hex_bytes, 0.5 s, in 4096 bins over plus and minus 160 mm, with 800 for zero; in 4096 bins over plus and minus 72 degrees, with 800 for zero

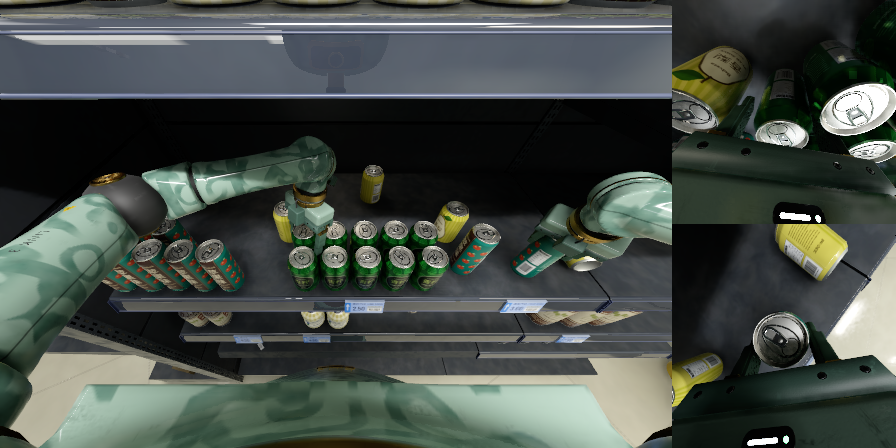R 480 416 284, 29 91 29, 70 0 -71, 57. L -74 448 327, -15 98 -15, 71 0 -71, 79. Base. Head 0 50. Camera 525, 0 77 64, 100 0 0

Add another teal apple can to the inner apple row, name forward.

8866FE7348028078019297837F05D8800800800483800800800800800
